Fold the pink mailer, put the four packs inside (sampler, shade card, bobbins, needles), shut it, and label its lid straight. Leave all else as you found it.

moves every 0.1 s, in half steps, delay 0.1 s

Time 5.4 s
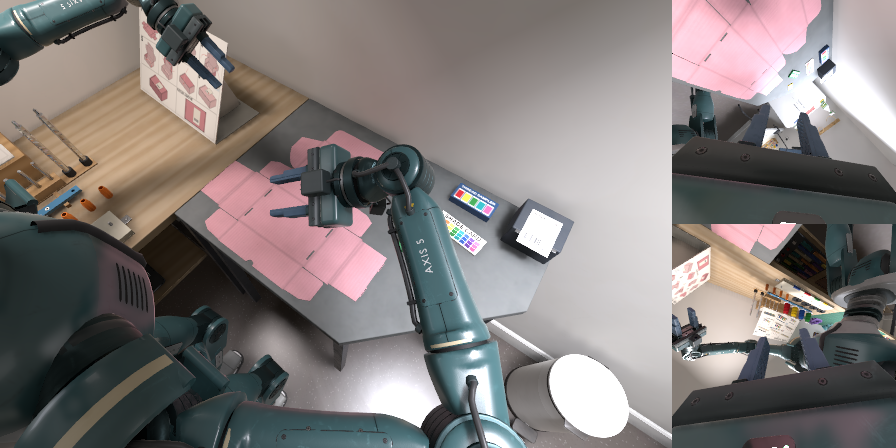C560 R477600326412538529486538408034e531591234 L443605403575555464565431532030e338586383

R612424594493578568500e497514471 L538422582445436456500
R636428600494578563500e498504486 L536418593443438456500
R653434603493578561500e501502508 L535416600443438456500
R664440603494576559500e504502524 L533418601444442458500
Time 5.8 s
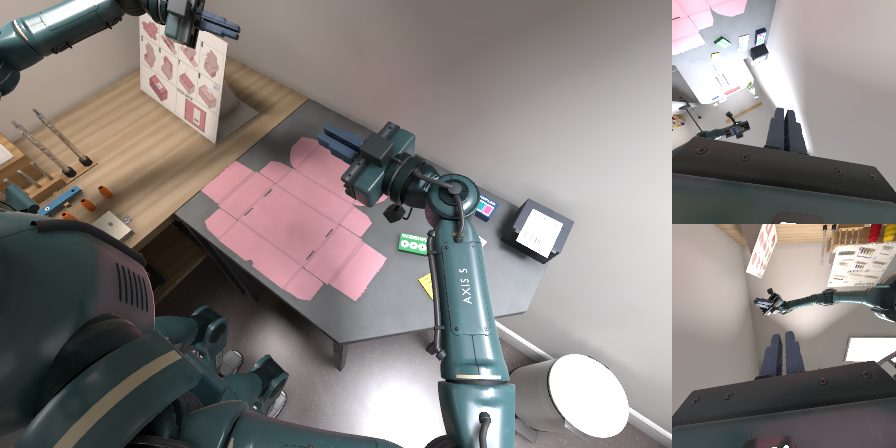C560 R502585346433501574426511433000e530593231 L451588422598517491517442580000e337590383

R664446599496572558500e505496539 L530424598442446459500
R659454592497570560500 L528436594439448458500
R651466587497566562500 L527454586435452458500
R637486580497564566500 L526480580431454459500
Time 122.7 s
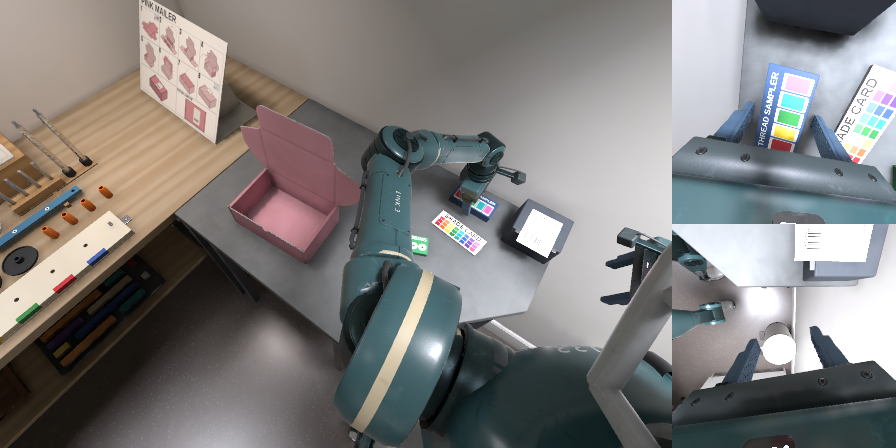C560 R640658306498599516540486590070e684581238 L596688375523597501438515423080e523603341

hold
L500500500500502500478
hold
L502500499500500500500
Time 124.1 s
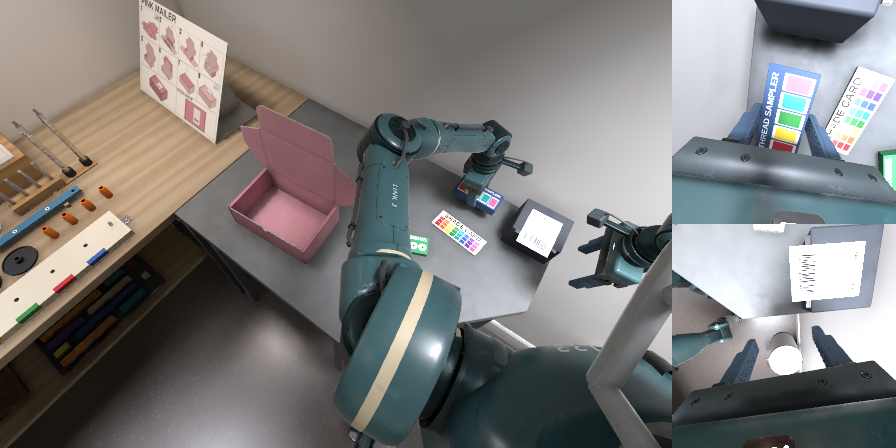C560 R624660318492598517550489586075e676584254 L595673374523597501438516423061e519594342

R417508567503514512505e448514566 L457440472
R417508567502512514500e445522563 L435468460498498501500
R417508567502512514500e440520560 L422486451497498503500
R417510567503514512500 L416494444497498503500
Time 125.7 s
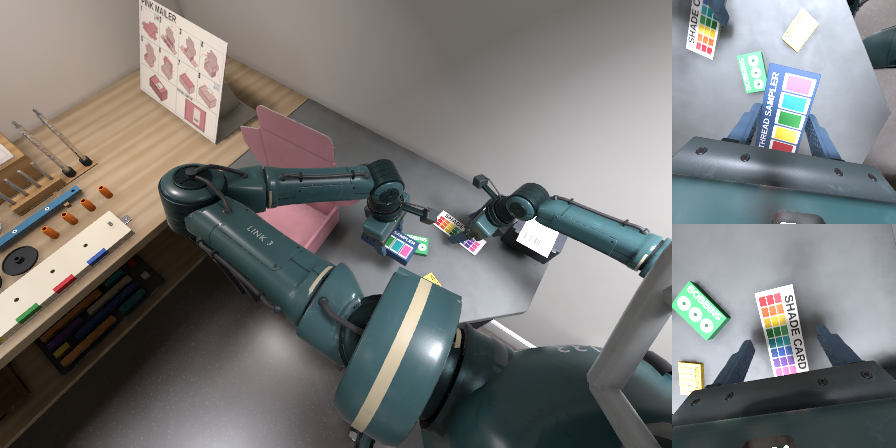C560 R581685352476594524570500571087e638608281 L528664330519598497442509419061e450591311

L411500471497498503500
L412500489497498503500
L411500508497498503500
L413500532497498503500e488514447
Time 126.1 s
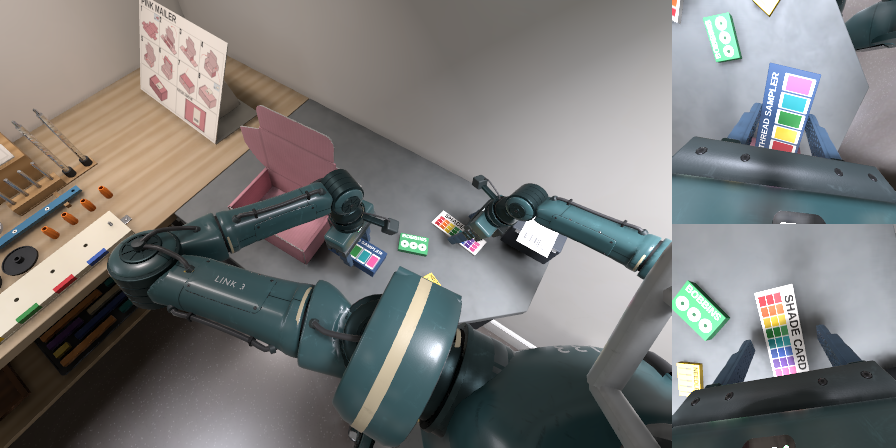C560 R581685352476594524570500571087e637609281 L507663326518598495444506418061e438599284

Re499492502 L416500550496496501500e494510471
L418500562496496501500e497502490
L416500565497498503500e502500508
L417500567e505502517
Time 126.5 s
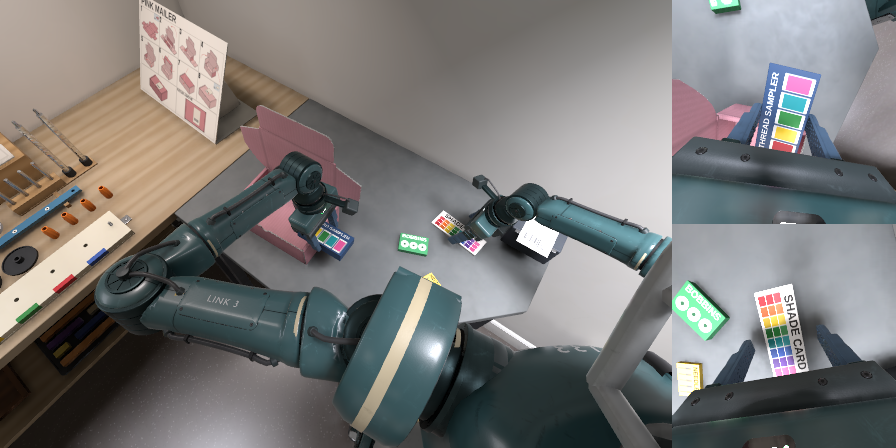C560 R581685352476594524570500571087e637608281 L489663338517598492445503416061e437600281

L417500569499498502500
L417500567499496502500
L419502566499498502500
L432516556499498502500
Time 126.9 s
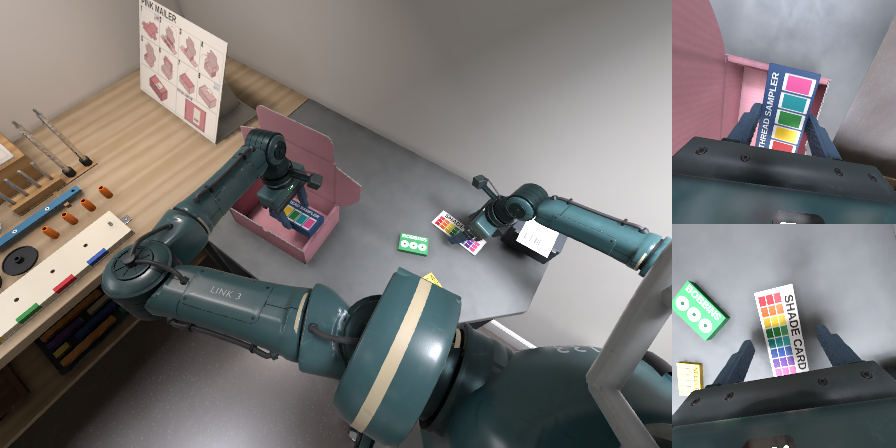C560 R581685352476594524570500571087e637608281 L471664352516598491446501416061e438598287

L451534541
L473554522
L490568509501500502500
L498578501
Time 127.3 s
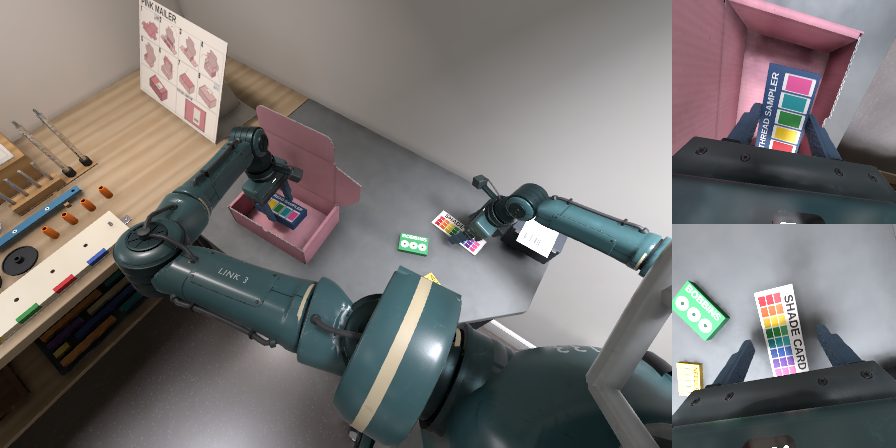C560 R581685352476594524570500571087e637608281 L464672357516598491447500415061e440597292

L500574500
L500556500
L500534500
L500516500
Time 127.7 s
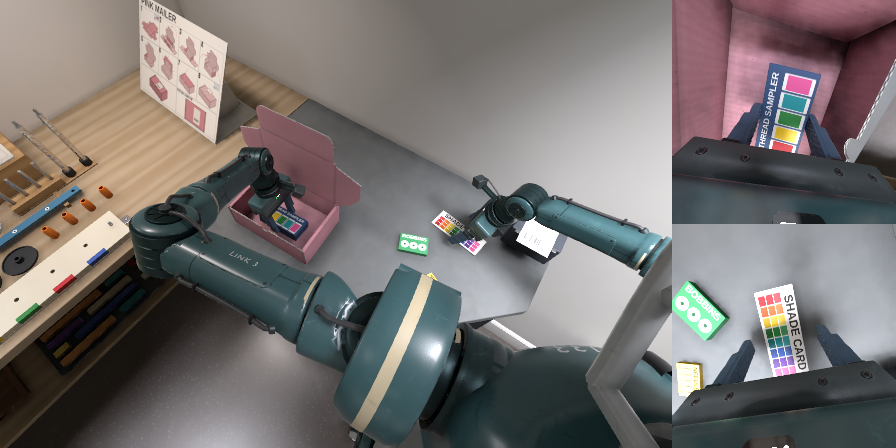C560 R581685352476594524570500571087e637608281 L464686357515598490447500415061e443595299

hold
hold
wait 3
L502500501
R501498498
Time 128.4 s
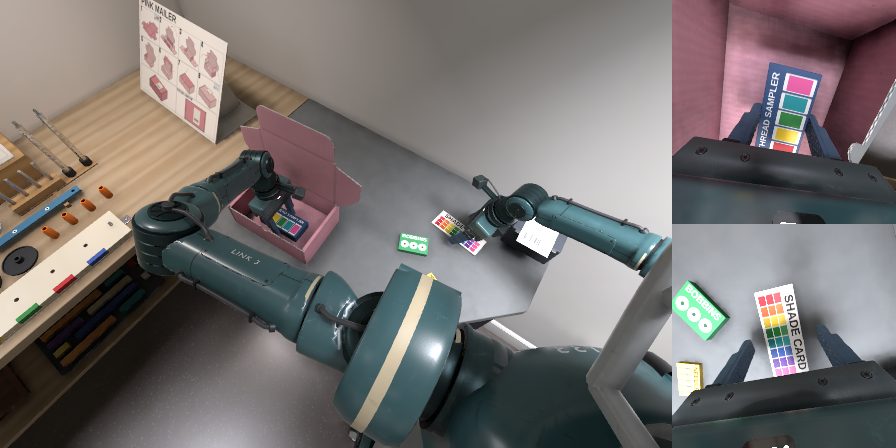C560 R581685352476594524570500571087e637608281 L464687357515598491447500415060e443595299

hold
hold
hold
R496518501 L500500500500500500513
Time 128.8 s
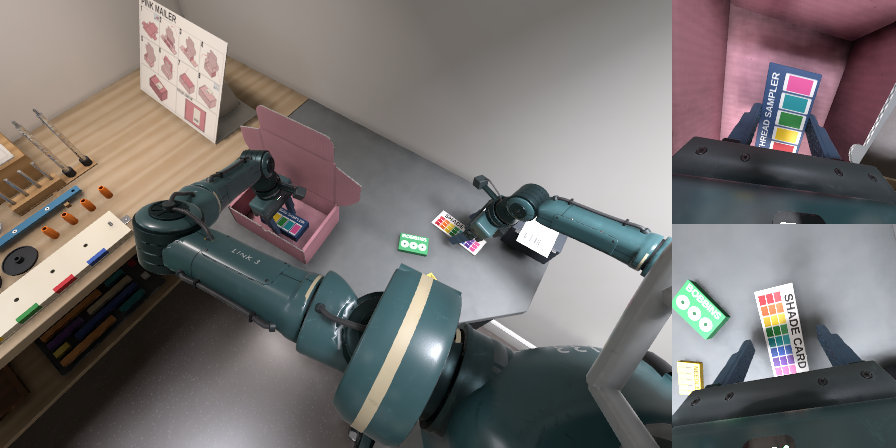C560 R582685352476594524570500571087e638607281 L464687358515598491447500415060e443595299

R492534502500502500466 L500494500
R494528502 L500460500
L502420499
L507406494
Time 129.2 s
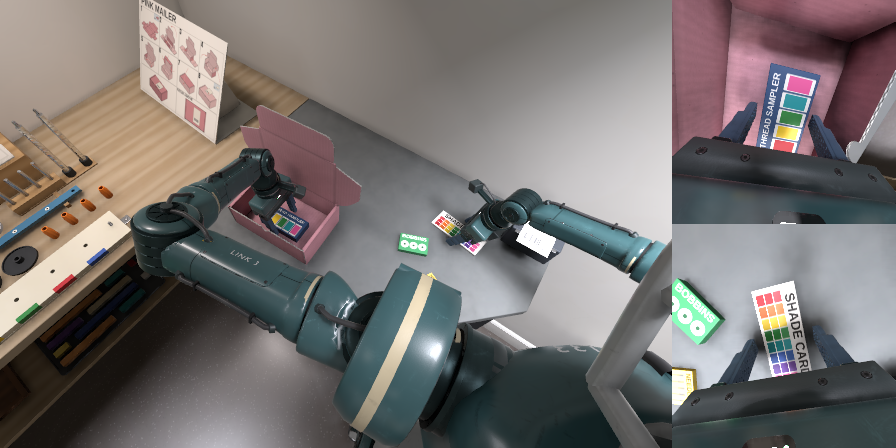C560 R581690352476594524571500571069e635611281 L464681358515598491447500415073e441596295

L515412487
R500500500 L534434474506500500500
L555454458513500501500
L568468446515500500500
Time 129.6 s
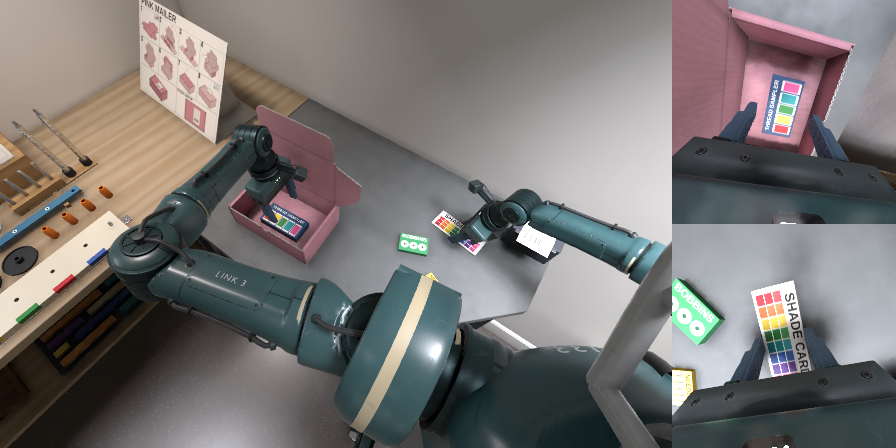C560 R581690352476594524571500571055e635611281 L468666355515599493447502415073e439596289

L576476444512500499497
L576478444512500499500e493510460
L569480448512500499500e494512464
L545488467508500498500
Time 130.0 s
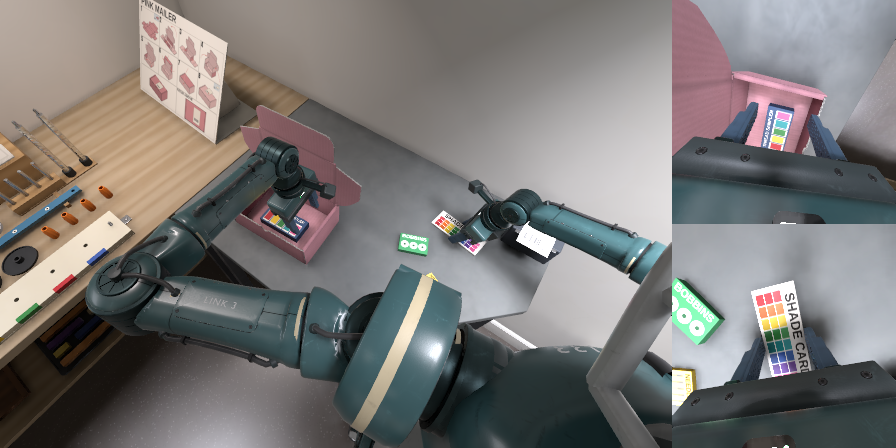C560 R581690352476594524571500571055e635611281 L483660343514599503447510416070e436597278

L519496486
L506498498500500500500
hold
L500500500
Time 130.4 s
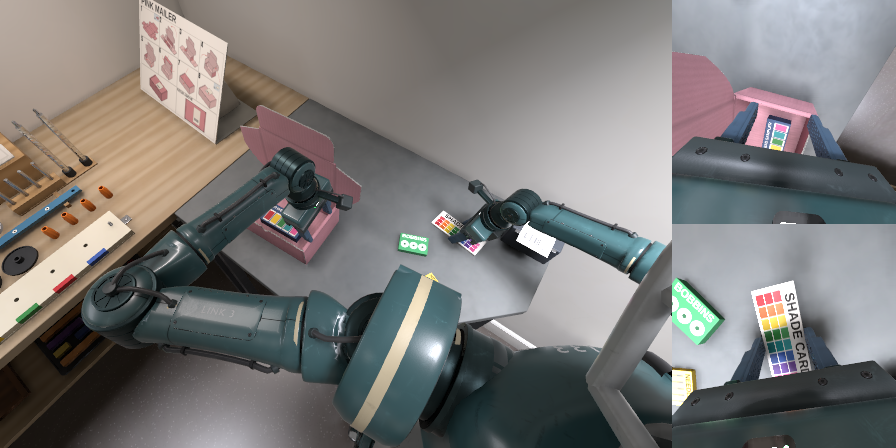C560 R581690352476594524571500571055e635611281 L489658339515599507447514416070e436598276

hold
hold
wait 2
L498500499
hold
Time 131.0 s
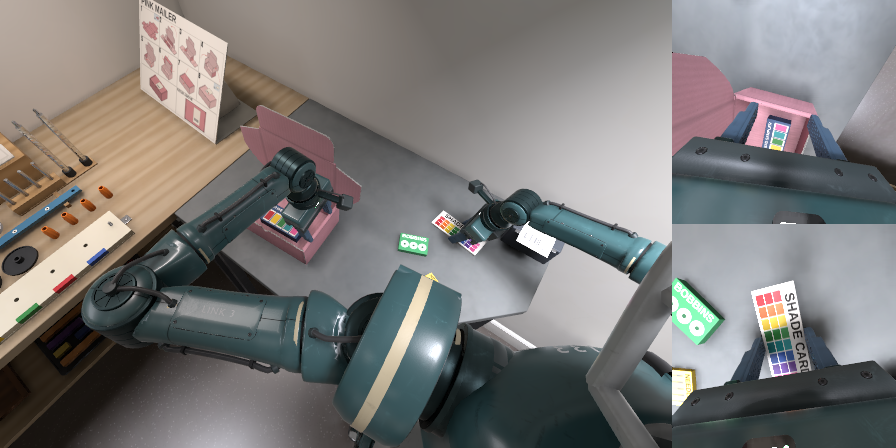C560 R581690352476594524571500571055e635611281 L489658339515599507447514416070e436598276

hold
hold
R500478500
R500454500
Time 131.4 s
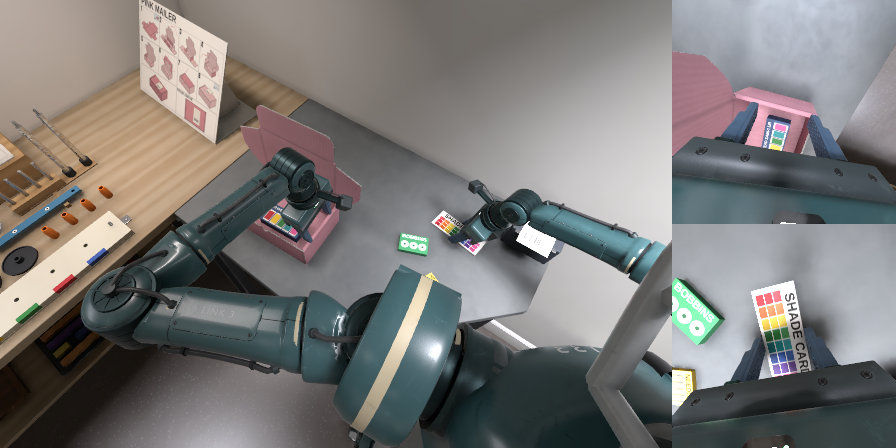C560 R581688352476594524571500571055e636610281 L489658339515599507447514416070e436598275

R500426500
R503412497e527442499
R515416486e538442494
R527432472e550452484
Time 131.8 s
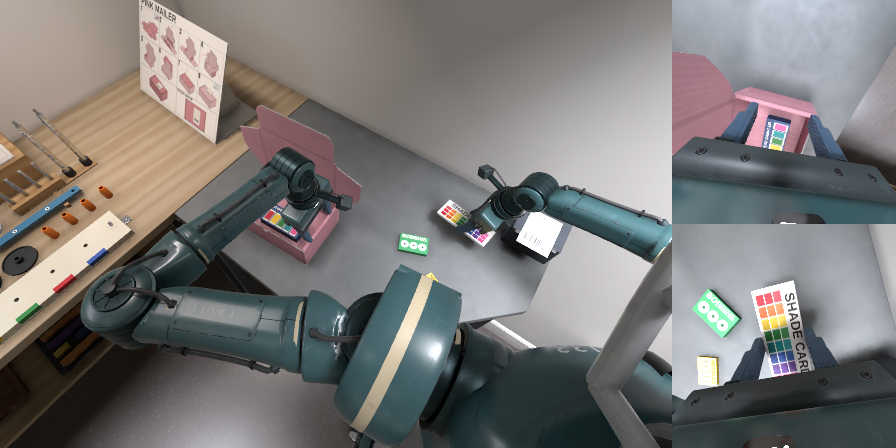C560 R581673351476594525571499571055e640602281 L489658339515599507447514416070e436598276

R544454457e565462472
R560470446e573468463
R567486436e580478451
R571490433e578480443
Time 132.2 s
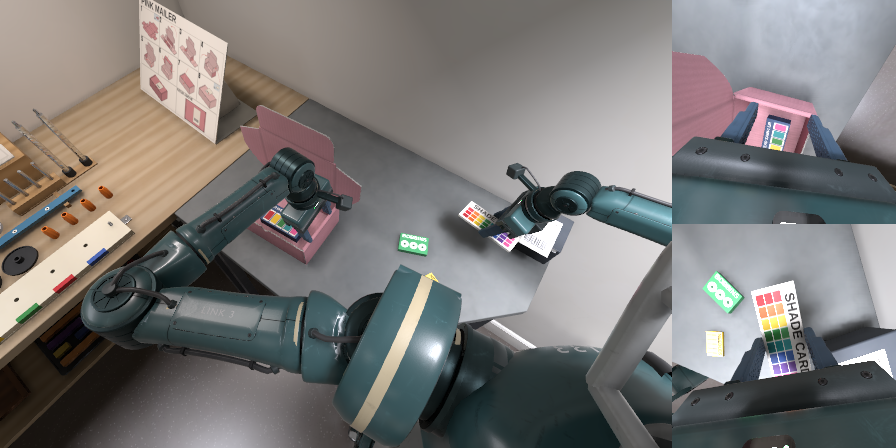C560 R592664342476594525571499571055e653593276 L489658339515599507447514416070e436598276

R572492430
R574490430
R574490430
R573490432
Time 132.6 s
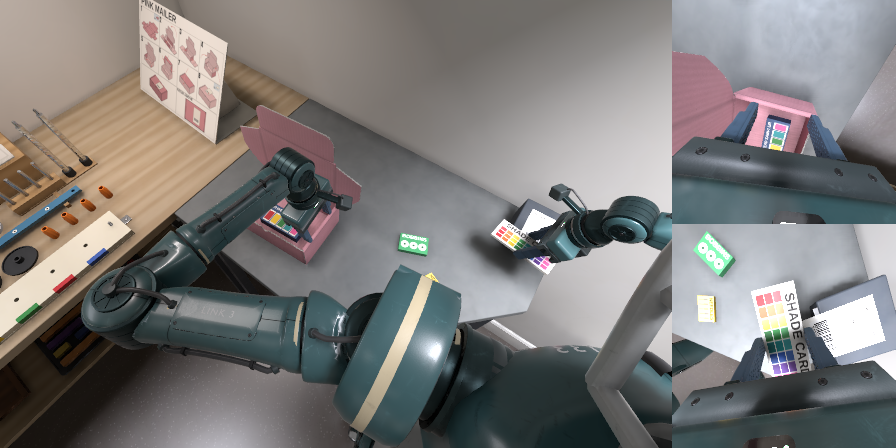C560 R609662325476594525571499571055e673589259 L489658339515599507447514416070e436598276

R572492430e555486421
R572492430e549486416
R572490430e544492411
R572490430e538498406
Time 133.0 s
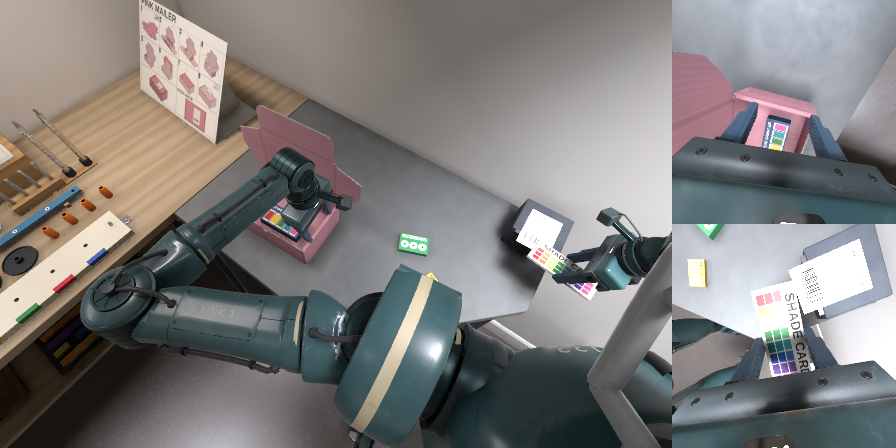C560 R625660310476594525571499571055e684587240 L489658339515599507447514416070e436598276

R573490432e533498402
R567492436e525498404
R543496459
R515498486
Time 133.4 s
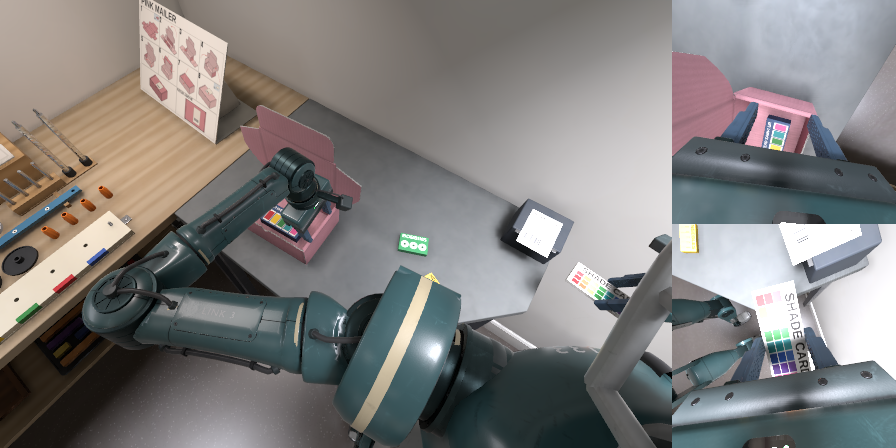C560 R638658298476594525571499571055e689587222 L489658339515599507447514416070e436599275

hold
R499500502
hold
hold
R500500500501500502500 B496502500
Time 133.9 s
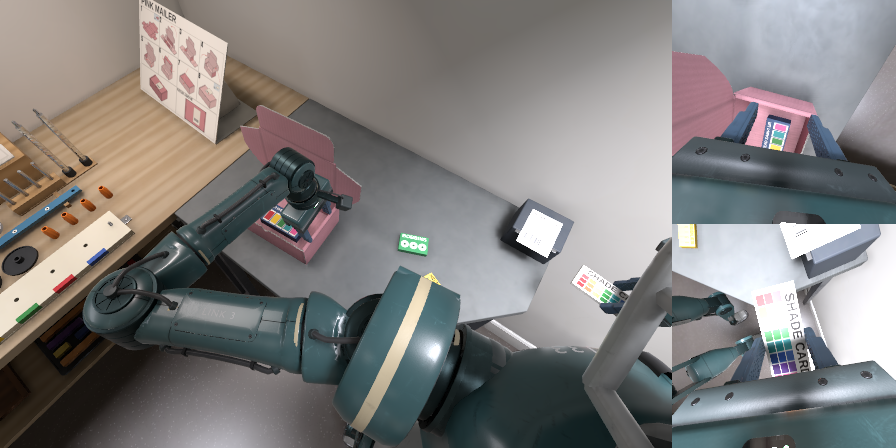C560 R638658298476594524571499571055e689587222 L489658339515599507447514416070e436599275

B485508501
B471515503
B460520504
B455523504
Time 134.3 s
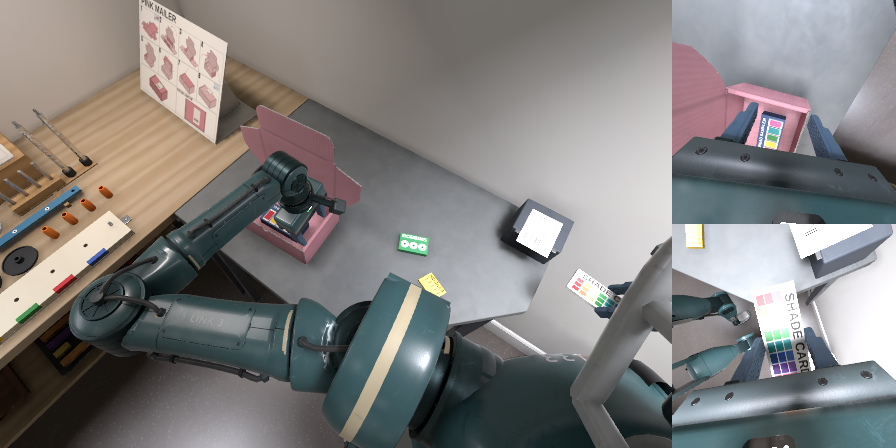C560 R631658294475594524570500571055e679587216 L481658334514599507448514416070e426599268

L500500500 B457522503
B466517502
B481509501
B492505501
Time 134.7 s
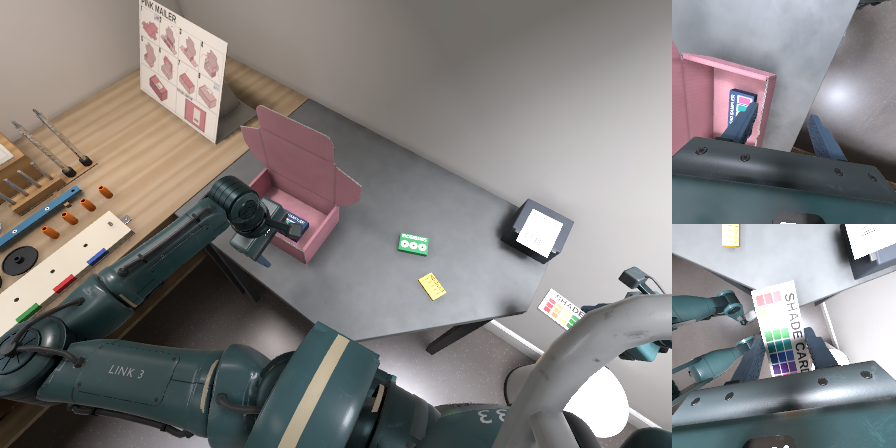C560 R615658284476594524570500572055e667587208 L465658323515599507448514415070e413599259

B490508502
B478516503
B467524503
B462527503
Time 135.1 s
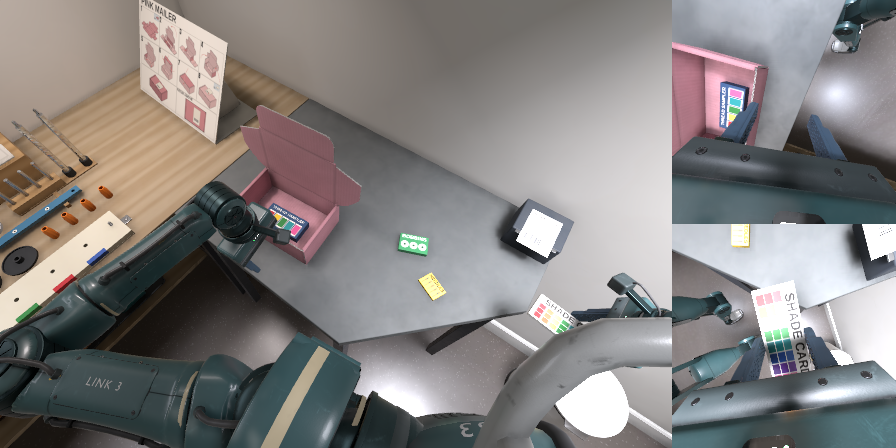C560 R610659282475594524569500572055e661587206 L460658320514599507449513415070e407599255

B464526503
B472520503
B484512502
B494506501
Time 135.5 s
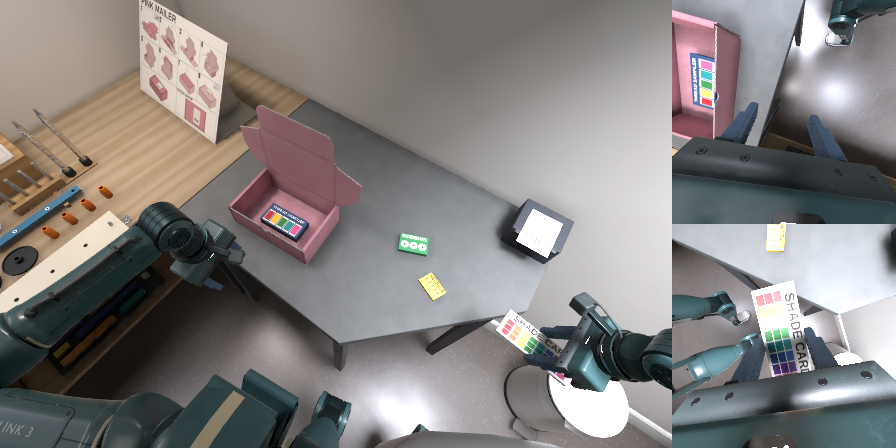C560 R592658274475594524569500573055e645587199 L441658311515599508450514415070e390599246

B495508501
B490515502
B484524503
B480529503
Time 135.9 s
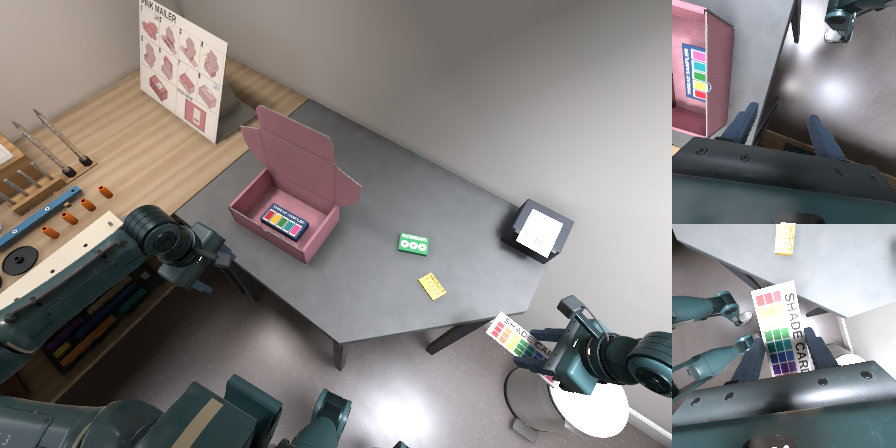C560 R585658273475594524568500573055e636587198 L435658309514599508450514414070e381599244

B479530503
B481526503
B486520503
B492512502
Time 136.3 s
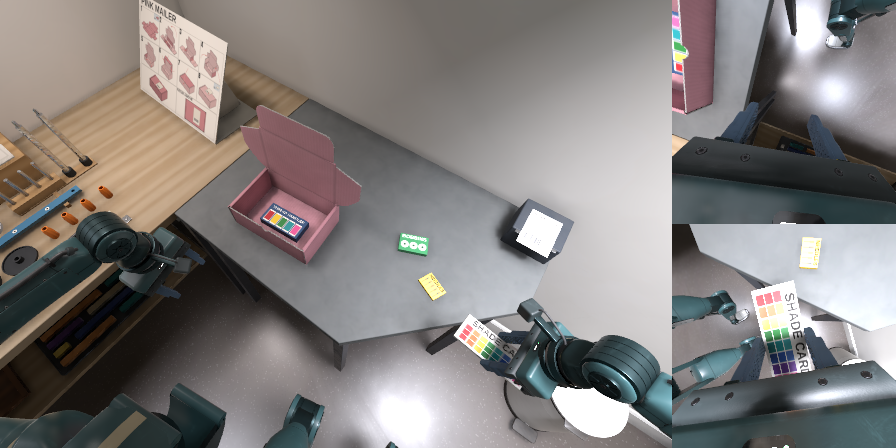C560 R570658272475594523568500574055e623587198 L419658306514599508451514414070e367599241

B497505500
B499506500
B498514501
B496523502
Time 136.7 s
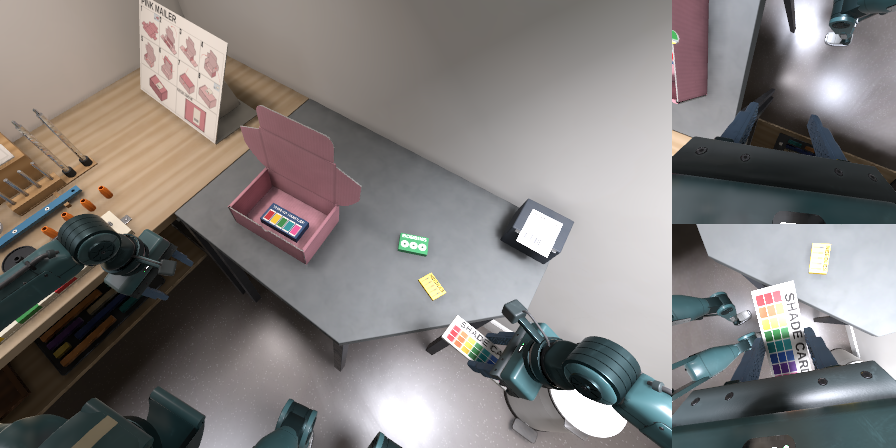C560 R567658272474594523568500574055e621587198 L416658306514599508451514414070e365599241

B495529503
B495531503
B495531503
B495528503
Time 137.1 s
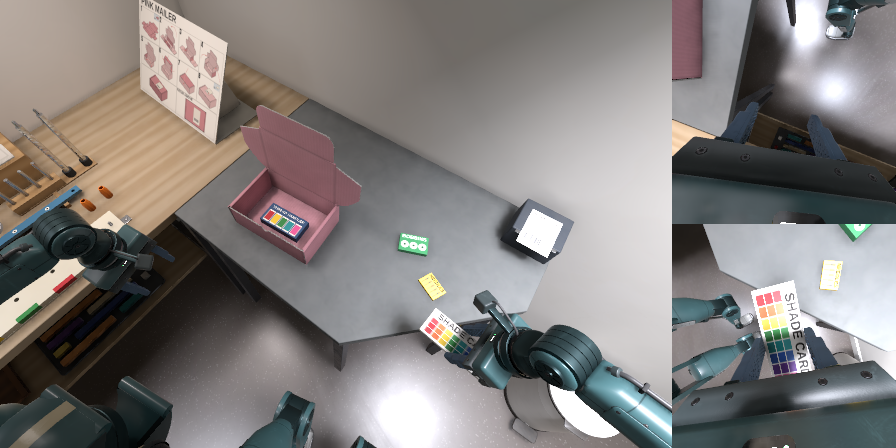C560 R553658277474594523567500574055e607587203 L402658310514599508452514414070e351599244

B496522502
B498514501
B499506501
B501505501
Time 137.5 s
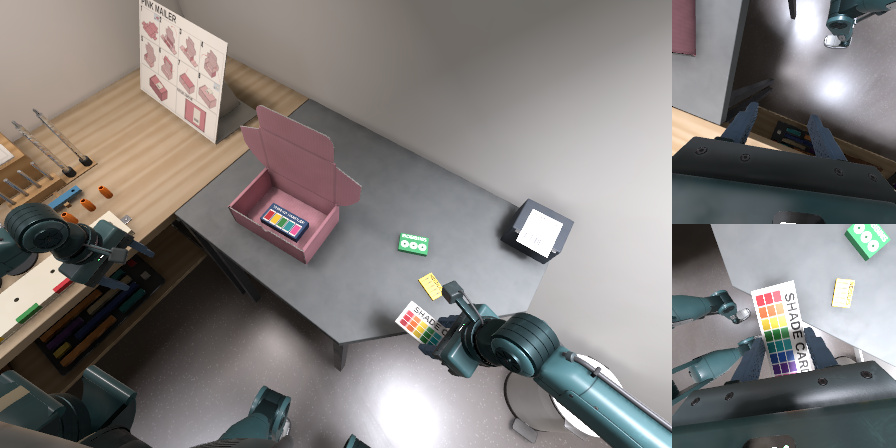C560 R545658279475594523567500575055e600587206 L394658311514599508452514413070e344599245

B502510501
B503519501
B504526502
B505531503
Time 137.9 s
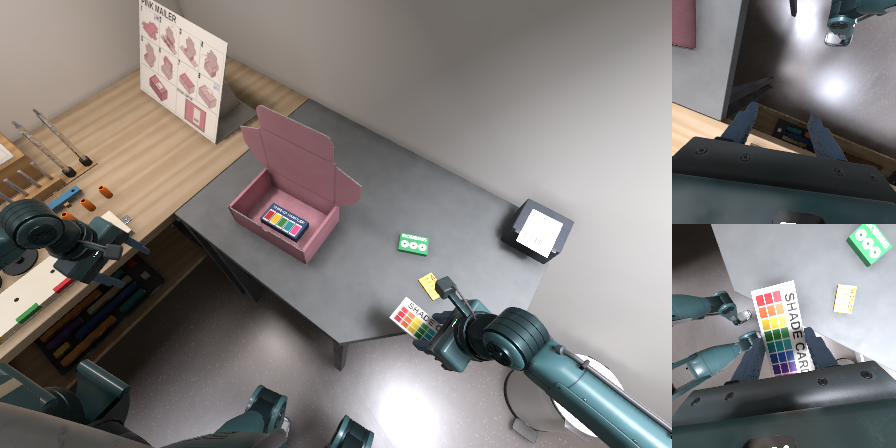C560 R540658283474594523566500575055e594587210 L389658314514599508453514413070e338599249

B506533503
B506532502
B505529502
B504523502
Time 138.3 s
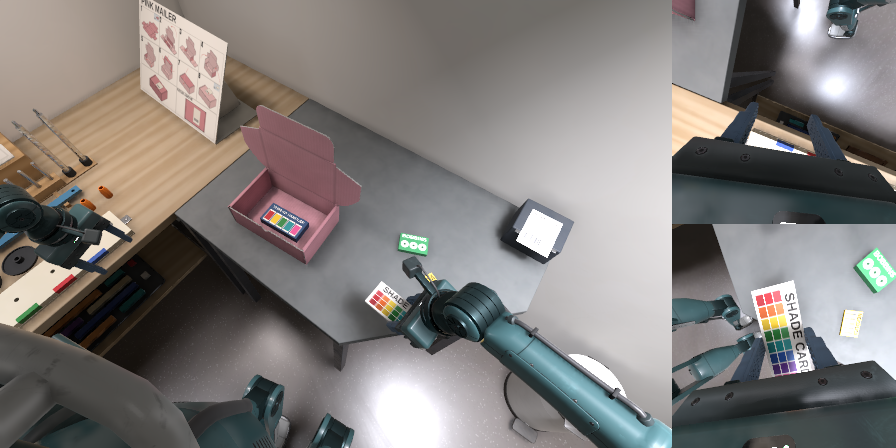C560 R530658290474594523566500575055e586587218 L378658321514599508453514413070e329599254

B502516502
B501508501
B501504500
B503508500
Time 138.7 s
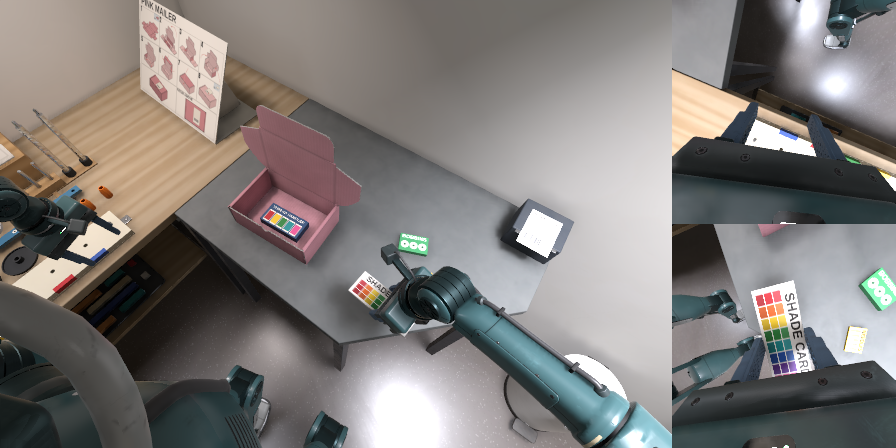C560 R523658295474594523565500576055e579587222 L371658325514599508454514413070e323599258

B506516501
B508524502
B510529503
B511532503
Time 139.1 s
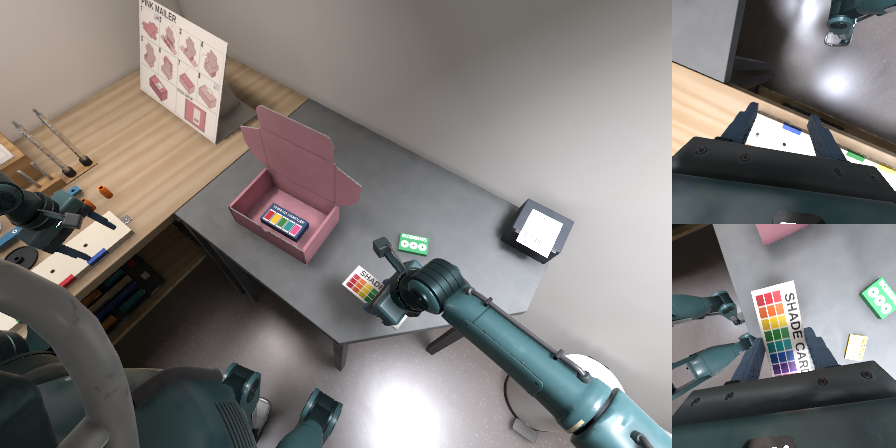C560 R517658301474594523565500576055e572587230 L365658330514599508454514412070e316599264

B511533502
B511532502
B509528502
B507522502
